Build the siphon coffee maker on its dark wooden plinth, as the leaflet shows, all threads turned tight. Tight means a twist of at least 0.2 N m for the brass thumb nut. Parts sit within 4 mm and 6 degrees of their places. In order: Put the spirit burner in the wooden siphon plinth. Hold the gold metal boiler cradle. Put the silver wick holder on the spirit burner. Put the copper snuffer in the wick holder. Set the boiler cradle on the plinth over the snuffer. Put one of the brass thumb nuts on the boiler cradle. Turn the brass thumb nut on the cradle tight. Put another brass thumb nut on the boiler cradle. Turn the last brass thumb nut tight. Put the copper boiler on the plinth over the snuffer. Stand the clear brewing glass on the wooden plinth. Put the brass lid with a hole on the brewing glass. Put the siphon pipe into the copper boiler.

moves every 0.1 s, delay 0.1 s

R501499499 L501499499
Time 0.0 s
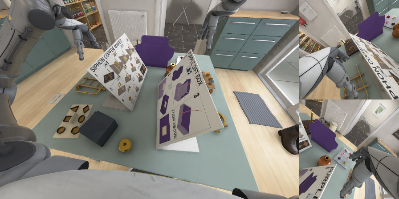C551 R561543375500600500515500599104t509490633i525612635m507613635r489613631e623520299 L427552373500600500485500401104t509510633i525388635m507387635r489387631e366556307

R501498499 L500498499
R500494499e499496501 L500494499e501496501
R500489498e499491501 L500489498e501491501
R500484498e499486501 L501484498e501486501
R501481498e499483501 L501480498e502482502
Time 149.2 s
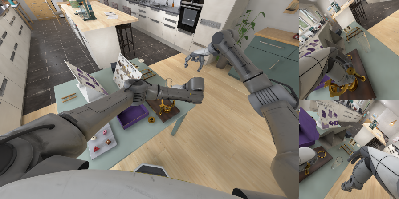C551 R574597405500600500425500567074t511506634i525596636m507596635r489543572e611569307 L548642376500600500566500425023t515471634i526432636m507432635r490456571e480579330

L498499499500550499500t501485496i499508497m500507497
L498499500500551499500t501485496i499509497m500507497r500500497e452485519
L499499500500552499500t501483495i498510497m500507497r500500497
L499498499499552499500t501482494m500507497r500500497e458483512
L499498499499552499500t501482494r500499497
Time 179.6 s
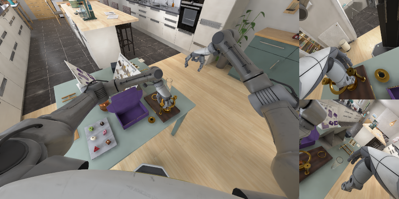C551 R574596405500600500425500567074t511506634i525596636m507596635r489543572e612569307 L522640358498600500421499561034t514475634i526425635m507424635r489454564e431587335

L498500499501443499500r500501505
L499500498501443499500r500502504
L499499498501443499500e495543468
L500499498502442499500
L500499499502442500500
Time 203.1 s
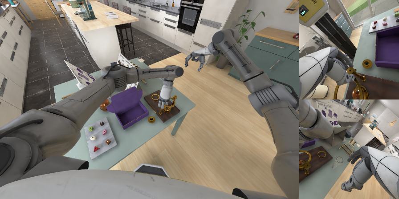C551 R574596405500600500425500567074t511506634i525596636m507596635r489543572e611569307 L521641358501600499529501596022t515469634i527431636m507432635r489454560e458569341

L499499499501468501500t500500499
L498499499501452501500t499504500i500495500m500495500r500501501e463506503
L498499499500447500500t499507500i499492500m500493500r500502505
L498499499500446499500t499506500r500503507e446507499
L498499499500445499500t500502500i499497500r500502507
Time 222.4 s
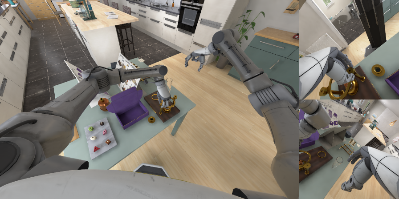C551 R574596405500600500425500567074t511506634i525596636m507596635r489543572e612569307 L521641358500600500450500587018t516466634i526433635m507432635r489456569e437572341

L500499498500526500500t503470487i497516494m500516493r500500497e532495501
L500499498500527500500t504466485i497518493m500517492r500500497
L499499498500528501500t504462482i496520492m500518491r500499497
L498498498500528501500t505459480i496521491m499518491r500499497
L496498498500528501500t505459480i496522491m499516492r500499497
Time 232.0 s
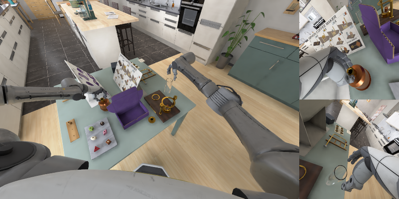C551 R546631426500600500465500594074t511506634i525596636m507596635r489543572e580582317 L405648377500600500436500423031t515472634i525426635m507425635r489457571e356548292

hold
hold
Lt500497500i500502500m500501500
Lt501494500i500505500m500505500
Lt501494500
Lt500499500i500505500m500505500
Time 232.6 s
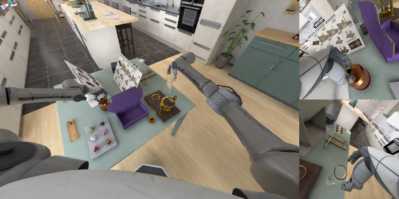C551 R546631426500600500465500594074t511506634i525596636m507596635r489543572e580582317 L405650377500600500436500423027t515471635i525428635m507428635r489457572e356550292

L502499498i500505500m500505500
Li500505500m500499500
Lt501491498i500503499m500503499r500500499
Lt503476493i499508497m499509496r500500497
Lt503469489i498512495m499514494r500500497
Lt503472490r500500497
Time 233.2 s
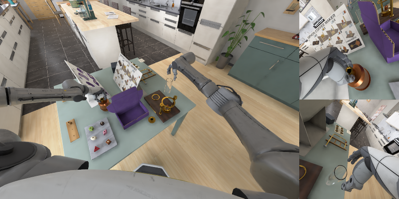C551 R546631426500600500465500594074t511506634i525596636m507596635r489543572e580582317 L405650377500600500436500423022t515469634i526432635m507430635r489457571e356550292

Lt503473490i497513495m500514494r500500497
Lt502473491r500500497
Lt502473491r500500497
Lt502473491r500499497
Lt502473490i498513496r500499497
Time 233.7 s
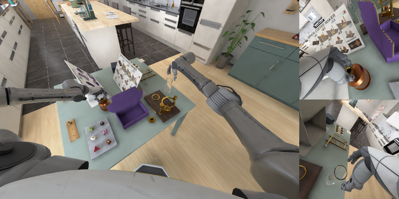C551 R546631426500600500465500594074t511506634i525596636m507596635r489543572e580582317 L405650377500600500436500423021t515468634i525432635m507431635r489457566e356550292

R500500498t500501500i500499500m500498500 Lt502473490r500499497
R499505499t501504500i500496500m500495500 Lt502473490r500499497
R497510499i500496500 Lt502473490
R495515499t501504500i500496500m500496500 Lt502473490r500499499
R495518499t500501500i500499500m500499500 Lt502473490r500498499
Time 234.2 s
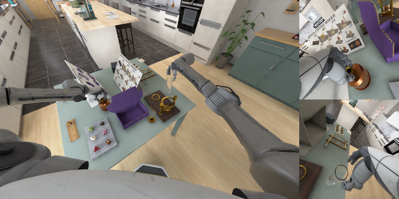C551 R546633426500600500465500594067t512509634i525593636m507592635r489543572e578583318 L405650377500600500436500423021t515468634i525432635m507431635r489455561e356550292

R498518498501500499500t500510500i500495500m500495500r500500498 Lt502473490
R500517498t500502500i500498500m500499500r500500499 Lt502473490
R501514498t500507500i500496500m500496500 Lt502473490
R500511498t500497500i500501500m500502500r500500501 Lt501473490
Rt500497500 Lt501473490
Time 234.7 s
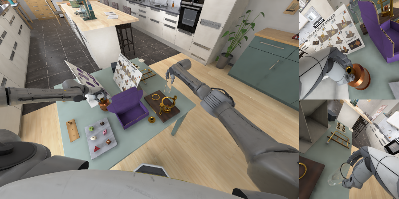C551 R544643427501600500465500594057t513514634i525588636m507588635r489543570e574586317 L405650377500600500436500423021t516468634i525432635m507431635r489453560e356550292

Rt499495500 Lt501473490
R501499498t500498500 Lt501473491
Rt500502500i500498500m500498500 Lt501473490
Rt501504500i500495500m500495500 Lt501473490
Rt501505500 Lt501473490
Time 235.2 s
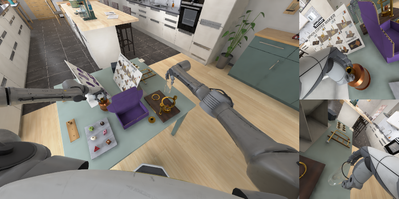C551 R544645427501600500465500594061t512512634i525589636m507589635r489543571e573586317 L405650377500600500436500423021t515468634i525432635m507431635r489453560e356550292

Rt501504500i500495500m500495500 Lt501473490
Rt500499500i500495500m500495500 Lt501473490
Ri501500500m500495500 Lt501473491
Rt500504500i500498500m500499500 Lt501473491
Rt501517498i499494499m500496499r500500498 Lt501473490
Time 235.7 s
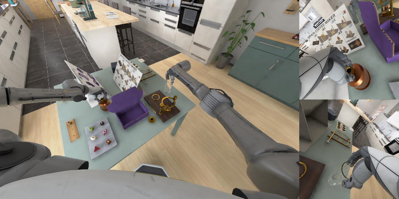C551 R544645427501600501465500594054t512513634i526583636m507582635r489543571e573586317 L405650377500600500436500423021t515468634i525432635m507431635r489453560e356550292

Rt502526495i499489498m500492497r500500497 Lt501473490
Rt502527495i499486498m500488497r500500497 Lt501473490
Rt502527494i499484497m500486496r500500497 Lt500473491
Rt502526494r500500497 Lt500473491
Rt502527494r500500497 Lt500473490
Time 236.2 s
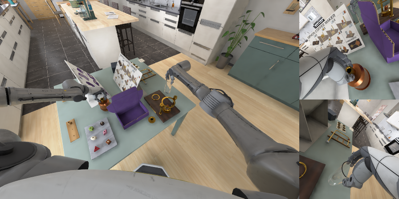C551 R544645426501600500465500594050t513517634i526583636m507582635r489543568e573586317 L405650377500600500436500423021t515468634i525432635m507431635r489453560e356550292

Rt502527494r500501497 Lt500473490
Rt502527495r500501497 Lt500473490
R501497497t502527495r500501497 L501497499t500473491
R501489497t502527495 L502489499t500473491
R501478498t502527494r500501498 L502478498t500473490
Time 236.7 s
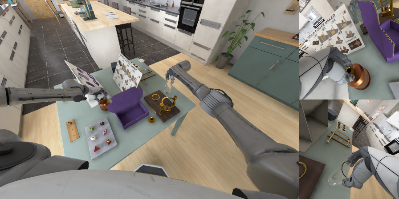C551 R544645426501600500465500594050t513516634i526583635m507582635r489544563e573586317 L405650377500600500436500423021t515468634i525432635m507431635r489453560e356550292

R503463497t502527494 L503462497t500470488i498516495m499515494
R505450495t502528494r500501499 L505449497t501466486i498517494m499517493
R506443494499500501500t502527495r500501499 L509442498t502463484i497519493m499519492
R506442495t502527495 L511441498t502464484m500519491
R506445496t502527494e510474508 L515443498t501464484e501474496
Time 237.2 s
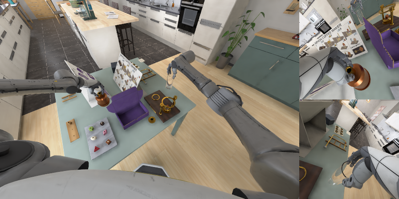C551 R546625425500600500466500594050t513516634i526583635m507582635r489546560e581582317 L407630377500600501436501423020t516468634i526432635m506431635r489453560e354538288

R505450496t502527494e509475506 L518443498t501464484
R505464496t502528495 L523445497t501464484
R504478497t502527495 L527446497t501464484
R503490497t502527495 L532449497t501464484
Rt502528494 L537453497t501464484
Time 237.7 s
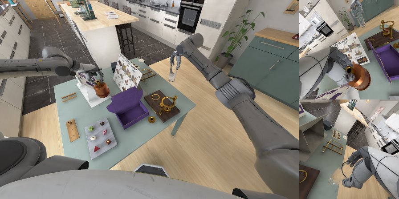C551 R548605424500600500466500594050t513516634i526583635m507582635r489546560e586573319 L417602376500600501436501423020t516468634i526432635m506431635r489453560e355526285

Rt502528494 L542458496t501464484
Rt502528494 L546462495t501464484
Rt502528494 L550468495t501464484
Rt502528494 L553474495t501464484
Rt502528494 L555480495t501464484e522503538
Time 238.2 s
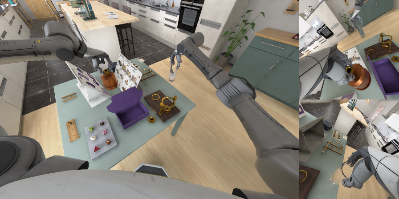C551 R548604424500600500466500594050t513516634i526583635m507582635r489546560e586572319 L439581374500600500436500423020t516468634i526432635m506431635r489453560e359524293

Rt502528494 L556486495t500464484e526502540
Rt502528494 L557492494t500464484
Rt502528494 L558497494t500464484
Rt503528494 L558502494t500464484
Rt503528494 L558506494t500464484
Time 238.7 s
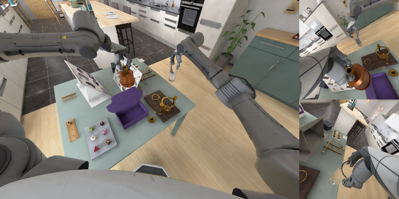C551 R548604424500600500466500594050t513516634i526583635m507582635r489546560e586572319 L468576372500600500436500423020t516468634i526432635m506431635r489453560e371527313

Rt503528494 L557511494t500464484
Rt503528494 L555514494t500464484
Rt503527494 L554518494t500464484e545517532
Rt503527494 L554520494t500464484e546519529
Rt503527494 L552524494t500464484e548520525
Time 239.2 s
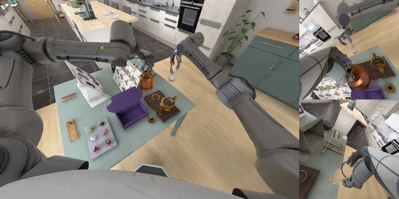C551 R548604424500600500466500594050t513516634i526583635m507582635r489546560e586572319 L497583370500600500436500423020t516468634i526432635m506431635r489453560e393535332

R500498498t503527495 L550526494t500464484e547524522
Rt503527495 L548529495t500464484e547526518
Rt503527495 L547531495t500464484
Rt503528494 L542534495t499464484
Rt503528494 L536531496t499464484
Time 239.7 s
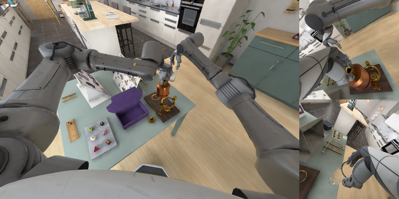C551 R547604424500600500466500594050t513516634i526583635m507582635r489546560e586572319 L524598368500600500436499423020t516468634i526432635m506431635r489453560e418547342

Rt503528494 L525525496t499464484i497520492
Rt503528495 L514518497t499464484
Rt503528495 L504508498t499464484
Rt503528494 L500502499t499464484
Rt503528494 Lt499464484i497519493
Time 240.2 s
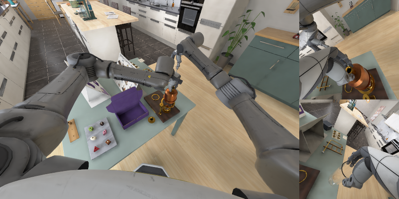C551 R547604424500600500466500594050t513516634i526583635m507582635r489546560e586572319 L536610367500600500436500423020t516468634i526432635m507431635r489453560e429557344

Rt503528494 Lt499464484
Rt503528494 Lt499464484
Rt503528494 Lt499464484
R499498498t503528494 L498498499t499464484
R498498498t503528494 Lt499464485
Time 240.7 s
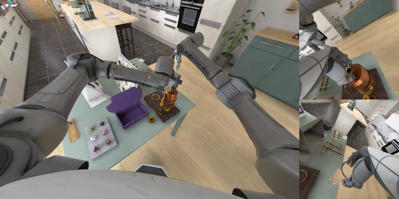C551 R547604424500600500466500594050t513516634i526583635m507582635r489546560e586572319 L536610367500600500436500423020t516468634i527433635m507431635r489453560e429557344

Rt503528494 Lt499464485
Rt503528494 L499498498t499464484
Rt503528494 Lt499464484
Rt503528494 Lt499464484
Rt503528494 L498501498t499464484
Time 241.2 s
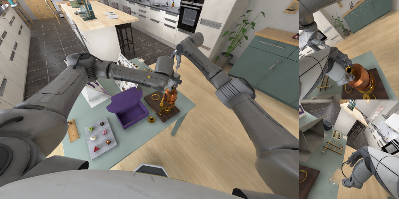C551 R547604424500600500466500594050t513516634i526583635m507582635r489546560e586572319 L535610367500600500436500423020t516468634i527433635m507431635r489453560e429557344

Rt503528494 L496506497t499464484
Rt503528494 L496510497t499464484
Rt503528494 L498512497t499464484
Rt503528494 L499512498501500500500t499464484e501507499
Rt503528494 L499512498t499464484i495519492
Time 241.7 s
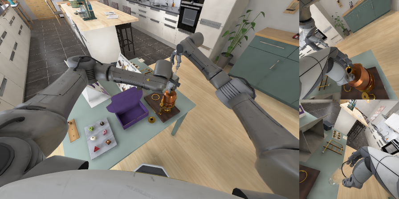C551 R547604424500600500466500594050t513516634i526583635m507582635r489546560e586572319 L534614366500600500436500423020t516468634i527433635m507431635r489453560e428560343

Rt503528494 L500511499t499464484
Rt503528494 L500512498t499464484
Rt503528494 L499511498t499464484
Rt503528494 L499509499t499464484
Rt503528494 L499506499t499464484
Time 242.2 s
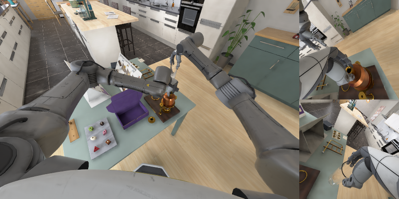C551 R547604424500600500466500594050t513516634i526583635m507582635r489546560e586572319 L534621366500600501436501423020t516468634i525432635m506431635r489453560e428564342

Rt503528494 Lt499464484
Rt503528494 Lt499463484
Rt503528494 Lt499464484
Rt503528494 Lt499464484
Rt503528494 L500500499t498481494i499510497m500510496
Rt503528494 Lt500499500i500501500m500501500
Rt503528494 Lt500501500i500499500m500499500
Rt503528494 Lm500499500
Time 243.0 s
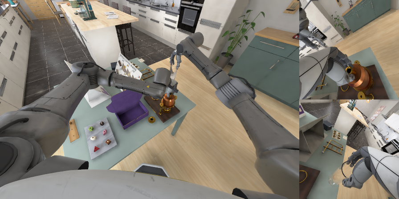C551 R547604424500600500466500594050t513516634i526583635m507582635r489546560e586572319 L534623366500600501436501423022t515469634i526432635m506431635r489453560e428566342

Rt503528494 Li499499500m500499500
Rt504528494 Lt500500499i500499500m500499500
Rt504528494 Lt499504500i500495500m500496500r500500501
Rt504528494 Li500494500m500495500r500502505
Rt504528494 Lt500502500i500496500m500497500r500501505
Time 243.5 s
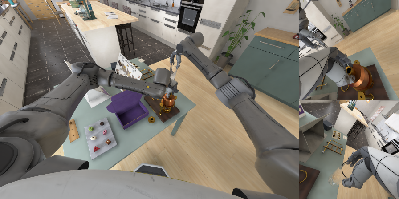C551 R547604424500600500466500594050t513516634i526583635m507582635r489546560e586572319 L534623366500600501436501423030t515473634i525428635m506427635r489453561e428566342

Rt504528494 Li500499500m501500500r500501506
Rt504528494 L499495499t500499500i500501500m500501500r500501505
Rt504528494 L499487499m500501500r500502505
R496500496t504528494 L495479495t499504500i500496500m500496500r500502504
R490503492t504528494 L487474489t499507500i500492500m500492500
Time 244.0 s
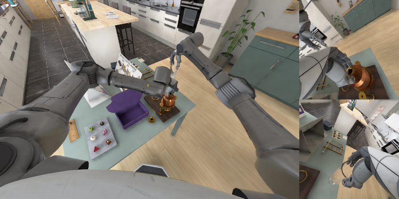C551 R547604424500600500466500594050t513516634i526583635m507582635r489546560e586572319 L534620366500600501436501423032t515474634i525426635m507426635r489456570e428564342

R481510486t504528494 L476477482t499509500i500491500m500490500r500500501e477483499
R472516479t504528494 L465484476m500494500
R466521475t504528494 L460496473
R463523474t504528494 L459509472499501501500i500499500
R462525473500500500500t504528494 L463523474
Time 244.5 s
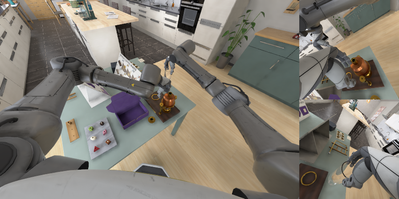C551 R534612415500600500466500594050t513516634i526583635m507582635r489546560e585581316 L518613356501600502436502423051t513483634i525416635m507416635r489456571e414559340

R462526473t504528494 L469534479
R464527474t504528494 L477543483e479528484
R468526477500500500500t504528494 L484547487e486530485
R476523482t504528494 L489549491e491532485
R486518488 L493551493e495533485
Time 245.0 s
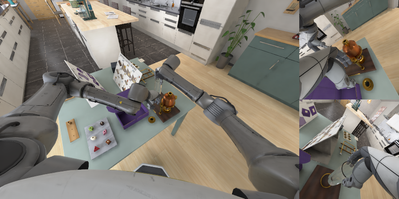C551 R516626403500600500466500594050t513516634i526583635m507582635r489546560e579594311 L505633347500600501436500423052t513483634i525416635m507416635r489456571e401571332

R493510494 L495549495e498531486
L498545496e501528487
L499536497
L500525498500500500500
R501499498 L500514499
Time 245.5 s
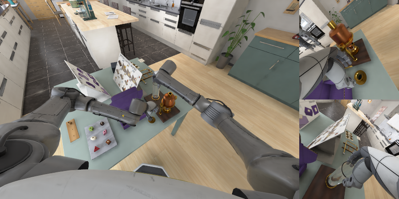C551 R513631401500600500466500594050t513516634i526583635m507582635r489546560e577598310 L503657346499600500436500424052t513483634i525416635m507416635r489456571e400587325

hold
hold
hold
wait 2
R502498499 L502499499
hold
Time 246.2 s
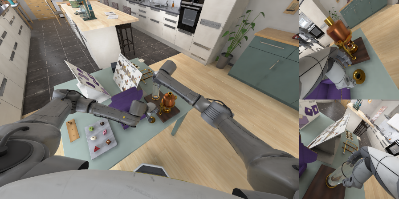C551 R513631401500600500466500594050t513516634i526583635m507582635r489546560e577598310 L503659346500600500436500424052t513483634i525416635m507416635r489456571e400589324

hold
hold
R501503498501500500500
R501508498
R501510498501500500500
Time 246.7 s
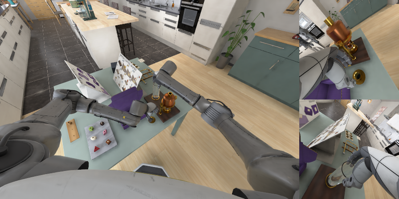C551 R513632401501600501466500594050t513516634i526583635m507582635r489546560e577598309 L504659346500600500436500424052t513483634i525416635m507416635r489456571e400589324

R501509499
R501509499
R500507498
R500503498
hold
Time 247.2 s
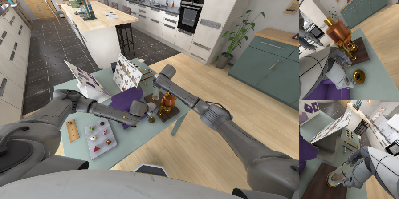C551 R513638401501600501466499594050t513516634i526583635m507582635r489546560e576601308 L503659346500600500436500424052t513483634i525416635m507416635r489456571e400589324

hold
L500506499t501496500i500503500m500504500
L500512499t500496500i500502500m500502500
L500517498t501489499i500505500m500505499r500500498
L500519498500500499500t500499500i500502500m500502500r500501500
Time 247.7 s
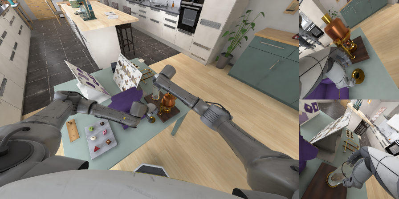C551 R513638401501600501466499594050t513516634i526583635m507582635r489546560e576601308 L503662346499600500436500423046t514480634i525418635m507418635r489456571e401591323

L500519499t500495499i500503499m500504499r500500499
L500518499t499503500i501500500m500499500r500500501e503508497
L500515499500499500500i500499500m500499500e504507498
R501499499 L501511499
L501506499
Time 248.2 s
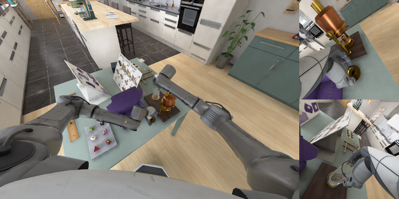C551 R513637401501600501466499594050t513516634i526583635m507582635r489546560e576601308 L503672346500600500436500423042t514478634i526420635m507420635r489457571e402596320

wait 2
Lt500499500i500501500m500501500
Lt501496500i500504500m500504500
hold
Lt501497500i500504500m500504500
Lt500497500i500504500m500504500
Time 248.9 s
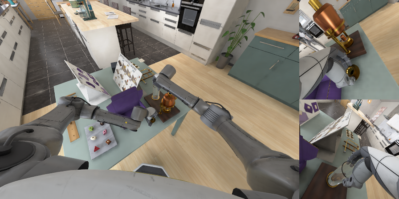C551 R513637401501600501466499594050t513516634i526583635m507582635r489546560e576601308 L503673346500600500436500423037t514475634i525423635m507423635r489457571e402597320

Li500504500m500504500
Lt500502500i500504500m500501500
Lt500501500i500499500
Lt501491499i500502500m500504499r500500499
Lt501482496i499507498m500507497r500500497
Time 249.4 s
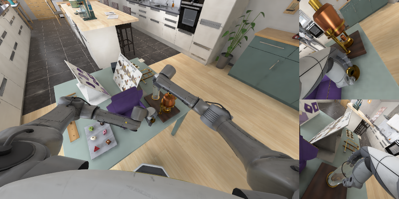C551 R513637401501600501466499594050t513516634i526583635m507582635r489546560e576601308 L503673346500600500436500423034t514476634i525427635m507426635r489457571e402597320

Lt502480495i499509498m500509497
Lt501481495i499510497m499510496r500500497
Lt501482495m499510497r500500497
Lt501481495i499510497m500511497r500500497
Lt501481495m500510497r500500497
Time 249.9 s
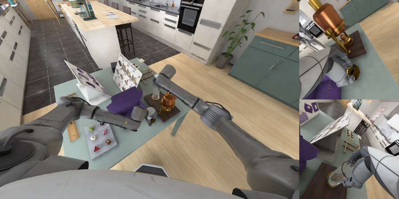C551 R513637401501600501466499594050t513516634i526583635m507582635r489546560e576601308 L503673346500600500436500423029t515472634i526428635m506427635r489457567e402597319

Rt504521496i498489498m499490497 Lt501480495r500499497
Rt501507499i499496499m500497499 Lt501479494m500510496r500499497
Rt500499500i500501500m501500500 Lt501479494i498510497r500499497
Rm500501500 Lt501479494m500511496r500499498
Ri500501500m500501500 Lt501478494
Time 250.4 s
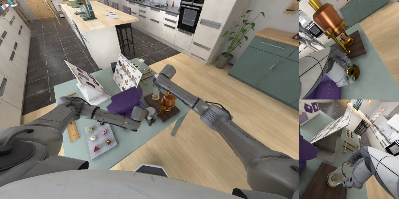C551 R513637401501600501466499594052t513515634i526584635m507583635r489546560e576601308 L503673346500600500436500423029t515472634i526428635m507428635r489456562e402597319

Rt500500499i500501500m500501500 Lt501478494r500498499
Rt500498500i500503500m500503500 Lt501478494
Rt499496500i500504500m500504500 Lt501478494
Lt501478494
Rt500499500i500501500r500499504 Lt501478494
R501498499t500502500r500499506 L500498499t501478494
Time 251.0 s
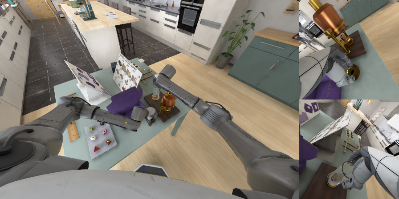C551 R513637401501600501466499594061t512511634i526588635m507587635r489546560e576601308 L503673346500600500436500423029t515472634i526428635m507428635r489453560e402597320

R501491498r500499506 L500490499t501478494
R502481497t500503500i499498500m500498500r500498508 L500480499t501478494
R512474492500497500500t501505500i499495500m500495500 L501467499t501478494
R524473485500493500500t501508500i500492500m500492500e531490498 L502456501t501478494e497473515
R537477478500490500500t502510500i500490500m500490500 L503448503t501478494e498466519
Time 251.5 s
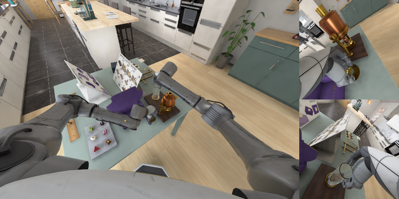C551 R515631400501600502465499593056t513514634i526586635m507586635r489543571e580599308 L503665346501600500436500423029t515472634i526428635m507428635r489453560e401594321

R545482474500489500500t502511500i500489500m500490500 L504446504t501478494i498510498e499464519
R548487472499488500500t501509500i500495500m500495500 L504446507t501478494e501464518
R548490471499488500500t500502500i500496500m500497500 L504446511t501478493e503462517
R549493471499488500500t500502500 L506447515t501479494e505461517
R549497471498488500500t500504499i500496499m500496499r500500499 L508449520500499501500t501479494e508460517
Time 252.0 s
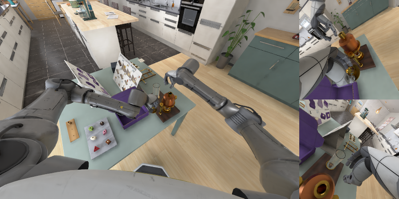C551 R537622387501600503447498585031t515527634i526574635m507574635r489543571e604596299 L504638350500600500436500423029t515472634i525428635m507428635r489453560e399576330

R549501471498488500500t500500501i500499500m500499500r500501500 L509453525t501479494e510463515
R549502472499488500500t500502500i500499500m500499500r500501500 L511457531t501479494e511466513
R549505472499487500500t500499500i500501500m500501500r500500501 L513464537t501479494e514470512
R548507472499487500500i500501500m500501500r500499500 L514471541t500479494e517476511
R548510472499488501500 L515480543t500479494i499511497e520483510
